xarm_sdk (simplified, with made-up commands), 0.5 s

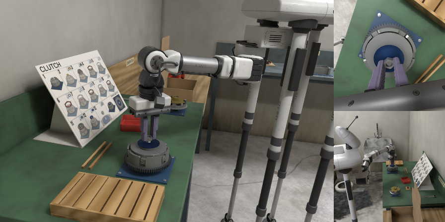R 708 471 72, 1 -1 -100, 90 44 0, 18. Base. Camera 753 1206 424, -12 -93 -35, -99 11 6
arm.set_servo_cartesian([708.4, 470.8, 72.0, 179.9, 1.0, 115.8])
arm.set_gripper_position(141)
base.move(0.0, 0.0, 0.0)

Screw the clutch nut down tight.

arm.set_servo_cartesian([709.4, 471.5, 71.8, 178.9, 0.1, 54.4])
arm.set_gripper_position(2)
base.move(-0.2, 0.1, 0.0)
